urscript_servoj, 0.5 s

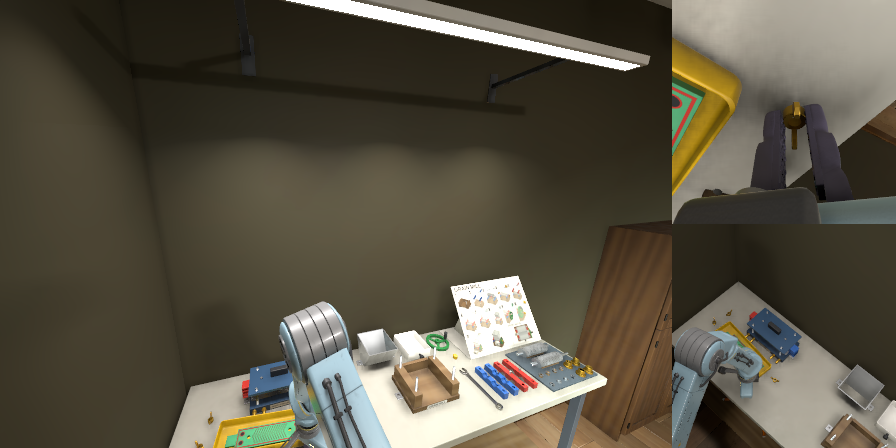R joints -20 45 -12 115 15 27 32, 510 93 27, -1 0 -100, -73 -68 1, 15. Torso joints 582. Base. Camera 30 159 773, 94 -27 -21, -28 -96 0
servoj([-0.3550, 0.7813, -0.2010, 2.0052, 0.2537, 0.4640, 0.5656])
rq_move(203)
set_torso([0.582])
set_base([0.000, 0.000, 0.0000])

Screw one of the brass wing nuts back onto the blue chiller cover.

servoj([-0.2804, 0.7444, -0.1365, 1.8330, 0.0014, 0.6768, 0.2435])
rq_move(254)
